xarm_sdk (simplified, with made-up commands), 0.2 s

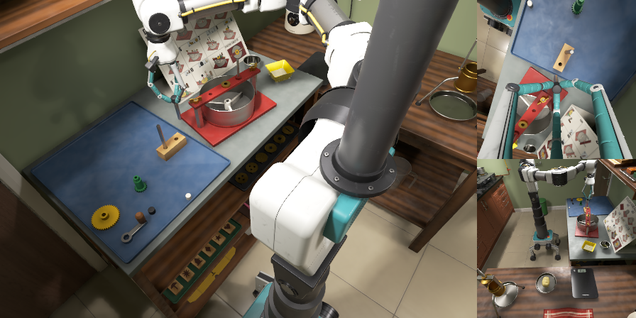R 591 -189 1035, 1 0 -100, 100 -5 1, 15, tips 0 -13 198, 12 7 199, -13 8 199. Base. Camera -73 263 1677, 43 -47 -78, -77 -63 -5
arm.set_servo_cartesian([590.8, -189.3, 1035.3, 179.6, -0.3, 86.9])
arm.set_gripper_position(72)
arm.move_thumb(0.0, -12.7, 197.9)
arm.move_index(11.7, 7.0, 198.9)
arm.move_middle(-12.7, 7.8, 198.9)
base.move(0.0, 0.0, 0.0)

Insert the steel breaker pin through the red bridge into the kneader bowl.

arm.set_servo_cartesian([587.4, -230.3, 1090.0, 179.0, -0.1, 86.9])
arm.set_gripper_position(125)
arm.move_thumb(0.0, 10.0, 188.3)
arm.move_index(-20.6, -11.9, 182.4)
arm.move_middle(20.2, -12.2, 182.0)
base.move(0.1, 0.1, 0.0)
